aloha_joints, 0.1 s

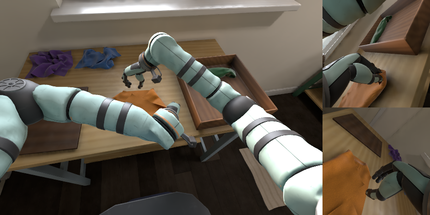R joints 67 25 -34 82 90 -88 5, 588 -1 59, 1 2 -100, 35 94 3, 28, tips 13 19 104, 18 60 106, 3 60 105. L joints 93 20 -87 110 59 -97 124, 433 -122 34, 13 -6 -99, -90 42 -14, 0, tips 13 -35 105, 20 -42 105, 4 -38 105. Torso joints 154. Base. Camera 200 -16 491, 53 -14 -84, -18 -98 5
[1.624, 0.341, -1.512, 1.925, 1.023, -1.691, 2.156, 0.00, 0.013, -0.035, 0.105, 0.020, -0.042, 0.105, 0.004, -0.038, 0.105, 1.172, 0.439, -0.588, 1.424, 1.569, -1.537, 0.083, 0.35, 0.013, 0.019, 0.104, 0.018, 0.060, 0.106, 0.003, 0.060, 0.105, 0.154, 0.000, 0.000, 0.000]

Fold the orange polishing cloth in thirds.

[1.624, 0.342, -1.512, 1.925, 1.023, -1.690, 2.155, 0.01, 0.014, -0.051, 0.099, 0.017, -0.032, 0.102, 0.004, -0.034, 0.103, 1.160, 0.416, -0.597, 1.403, 1.537, -1.509, 0.062, 0.35, 0.013, 0.019, 0.104, 0.018, 0.060, 0.106, 0.003, 0.059, 0.104, 0.154, 0.000, 0.000, 0.000]
